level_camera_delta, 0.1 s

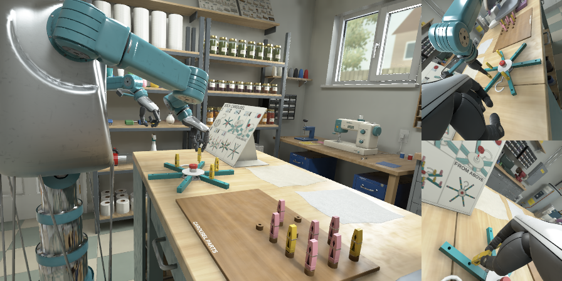R -33 227 999, 3 100 -1, 97 -3 -24, 0, tips 15 35 124, 16 56 125, 7 44 63. L -262 163 1092, 0 100 0, -93 0 37, 6, tips 17 -31 107, 18 -62 108, 6 -44 74. Base. Camera 316, 1 19 98, 100 -5 0

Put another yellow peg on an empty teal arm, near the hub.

R501504500500500500499t502516495i503486495m500500500 L500500500500500500501t500500500i500500500m500500500 B500500500
